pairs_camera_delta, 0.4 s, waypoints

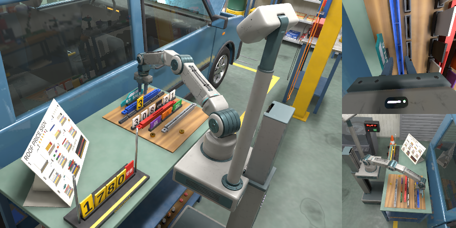R -179 -143 1900, -9 82 57, 83 38 -42, 32. Base. Camera 1905, 9 -82 -56

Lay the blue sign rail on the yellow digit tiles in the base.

position x=-6 y=+50 z=+34
